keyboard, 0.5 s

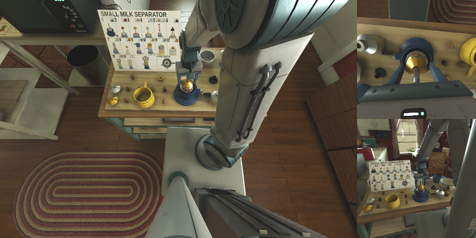R 45 539 414, 1 100 -1, -99 1 -15, 69. Base. Head 3 69. Camera 678, 0 93 36, 100 0 0

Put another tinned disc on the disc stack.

> a21 r74 w2
